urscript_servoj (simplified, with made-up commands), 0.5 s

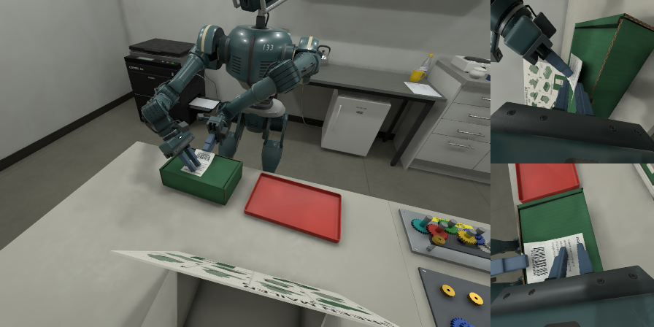R joints 56 19 -41 71 74 -85 -52, 570 -57 893, 5 58 -81, 100 -6 2, 20. L joints 96 -8 -129 105 22 -94 43, 484 -51 902, 95 -1 -30, -30 3 -95, 13. Torso joints 364. Base. Camera 1085 251 1387, -75 -19 -63, -29 95 6
right: servoj([0.9710, 0.3235, -0.7223, 1.2429, 1.2899, -1.4897, -0.9139])
right: rq_move(210)
left: servoj([1.6711, -0.1374, -2.2512, 1.8252, 0.3899, -1.6442, 0.7506])
left: rq_move(224)
set_torso([0.364])
set_base([0.000, 0.000, 0.0000])

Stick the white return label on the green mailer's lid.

right: servoj([0.9641, 0.3174, -0.7296, 1.2246, 1.2847, -1.4841, -0.9226])
right: rq_move(209)
left: servoj([1.6884, -0.1168, -2.2208, 2.0074, 0.4065, -1.7954, 0.7876])
set_torso([0.367])
